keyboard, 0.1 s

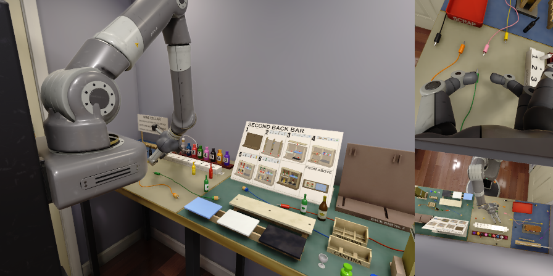R -229 342 925, -51 77 38, 43 -15 89, 24, tips 0 -25 158, 30 125 157, 0 23 160, -30 122 159. Base. Camera 1275, 0 25 97, 100 -1 0

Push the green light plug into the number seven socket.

> f9 s5 i1 e3 j2
